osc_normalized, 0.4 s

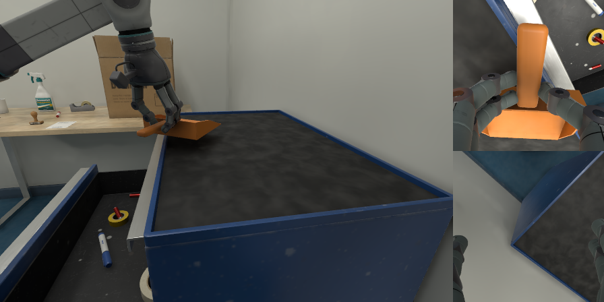R 526 -112 1261, 0 0 -100, 0 100 0, 126, tips 0 -75 146, 12 74 147, -12 74 147. L 580 324 1032, 24 4 -97, -20 98 -1, 17, tips 0 17 145, 12 -17 146, -12 -17 146. Camera 262 -63 1159, 77 52 -37, 56 -83 1

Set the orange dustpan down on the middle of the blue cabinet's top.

[0.000, 0.001, 0.000, 0.000, 0.000, 0.000, -1.00, 0.000, 0.000, 0.000, 0.000, 0.000, 0.000, 0.000, 0.000, 0.000, 0.469, -0.326, -0.025, 0.000, 0.011, -0.381, 0.96, 0.000, 0.000, 0.000, 0.000, 0.000, 0.000, 0.000, 0.000, 0.000]
